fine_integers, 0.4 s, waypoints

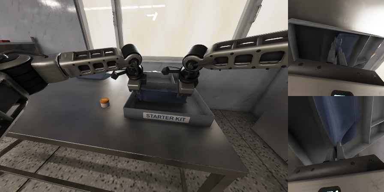R 567 -83 96, 49 1 -87, 87 1 49, 8. L 564 119 97, 49 0 -87, 87 1 49, 8. Base. Head 10 30. Camera 129 16 325, 85 15 -50, 17 -98 0
56678,-8276,9635,19186,19495,5156,769,56432,11886,9687,19188,19457,5070,760,0,0,0,1754,5247

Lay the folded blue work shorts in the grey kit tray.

55356,-8360,7742,19515,19819,4706,528,55121,11799,7774,19436,19874,4610,575,1,-2,-2,1755,5240
